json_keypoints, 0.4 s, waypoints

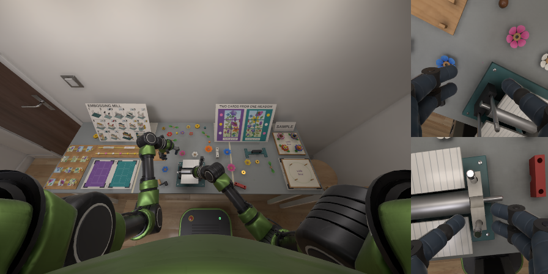R 373 27 109, 30 -2 -95, -3 -100 1, 30, tips 0 -26 146, 12 21 146, -12 21 146. L 480 225 131, 1 0 -100, 37 -93 1, 52, tips 0 35 145, 12 -34 147, -12 -34 146. Base. Head 0 57. Camera 101 0 938, 54 0 -84, 0 -100 0
{"right": {"points": [337.1, 28.4, 223.1, 373.9, 51.5, 108.5, 372.4, 1.6, 108.8], "thumb": [0.0, -25.9, 145.7], "index": [11.5, 21.3, 146.4], "middle": [-11.5, 21.0, 146.3]}, "left": {"points": [479.6, 225.7, 251.4, 493.6, 192.0, 131.6, 467.2, 258.6, 131.2], "thumb": [0.0, 35.1, 145.2], "index": [11.5, -33.6, 146.5], "middle": [-11.5, -33.7, 146.5]}, "base": [0.0, 0.0, 0.000], "head": [0.000, 1.000]}

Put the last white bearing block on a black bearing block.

{"right": {"points": [407.2, -5.6, 293.3, 433.5, 20.8, 175.8, 431.8, -35.6, 176.3], "thumb": [0.0, -27.4, 145.6], "index": [11.5, 26.3, 146.4], "middle": [-11.5, 26.0, 146.3]}, "left": {"points": [518.7, 280.4, 251.6, 532.8, 246.9, 131.7, 506.3, 313.5, 131.4], "thumb": [0.0, 35.8, 145.5], "index": [11.5, -33.8, 146.5], "middle": [-11.5, -33.6, 146.5]}, "base": [0.0, -0.1, 0.000]}
